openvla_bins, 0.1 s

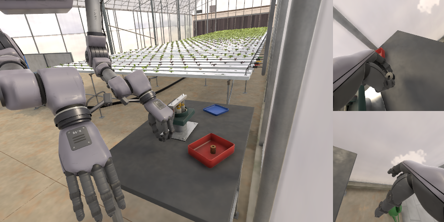R -124 154 364, 8 91 41, 56 30 -77, 96, tips 15 -12 123, 26 105 124, 5 106 125, -16 106 122, -40 102 103. L -19 94 659, 8 91 40, -79 -19 59, 19, tips 15 -30 124, 22 -63 125, 5 -63 125, -11 -40 62, -27 -38 56. Camera 412, -8 -91 -41

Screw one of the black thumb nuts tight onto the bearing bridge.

128 128 128 128 128 128 255 128 128 128 128 128 128 128 128 128 128 128 128 128 128 128 129 114 125 128 125 126 9 128 126 127 128 129 128 128 129 128 128 128 127 128 128 128
